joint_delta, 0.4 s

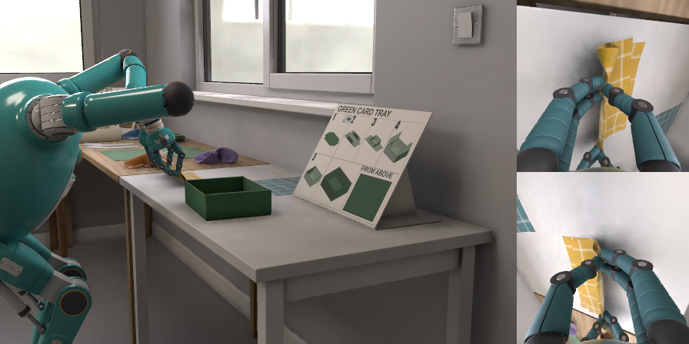R joints 123 61 -79 136 72 -89 -76, 452 -90 46, 41 0 -91, -91 0 -41, 0, tips 0 -7 145, 12 4 147, -12 2 147. L joints 149 53 -107 133 -104 71 113, 458 68 45, 43 4 -90, 90 0 43, 0, tips 0 6 147, 12 -5 147, -12 -4 148. Torso joints 272. Base. Camera 11 -1948 365, 36 92 -17, 93 -36 -1

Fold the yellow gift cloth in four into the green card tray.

R486486483544447481555501t500511495i500491496m500489495 L487478493540444522574500t500484492i500510495m500513494 B500500500
